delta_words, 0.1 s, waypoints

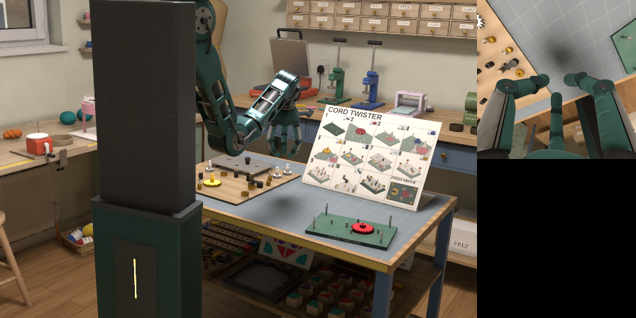R 155 482 1666, 0 100 0, -8 0 -100, 26, tips 0 -21 152, 19 11 152, -19 11 152. Base. Camera 651, 1 29 96, 100 -2 0

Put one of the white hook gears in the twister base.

R left 47 up 24 away 54 ccw 8 open 1t500501500i499500500m500500500 B500500500
